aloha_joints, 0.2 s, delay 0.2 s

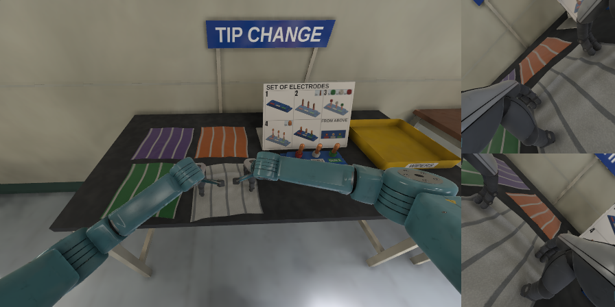R joints 74 25 -90 92 33 -66 72, 559 -73 15, 0 0 -100, 99 11 0, 61, tips 14 9 125, 21 84 125, 4 84 125. L joints 44 20 -51 99 9 -86 57, 538 108 15, 1 0 -100, -99 -11 -1, 60, tips 14 -9 124, 21 -84 125, 4 -84 125. Torso joints 297. Base. Head 0 43. Camera 154 0 538, 73 0 -68, 0 -100 0
[0.764, 0.342, -0.889, 1.732, 0.151, -1.503, 0.992, 0.63, 0.014, -0.009, 0.124, 0.021, -0.084, 0.125, 0.004, -0.084, 0.125, 1.297, 0.440, -1.567, 1.597, 0.572, -1.152, 1.260, 0.63, 0.014, 0.009, 0.125, 0.021, 0.084, 0.125, 0.004, 0.084, 0.125, 0.297, 0.000, 0.000, 0.000, -0.001, 0.751]

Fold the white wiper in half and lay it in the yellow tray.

[0.759, 0.342, -0.894, 1.724, 0.143, -1.491, 0.996, 0.37, 0.015, -0.016, 0.124, 0.021, -0.068, 0.125, 0.004, -0.068, 0.126, 1.289, 0.437, -1.570, 1.588, 0.562, -1.142, 1.262, 0.38, 0.015, 0.016, 0.125, 0.021, 0.067, 0.125, 0.004, 0.076, 0.126, 0.297, 0.000, 0.000, 0.000, -0.001, 0.751]
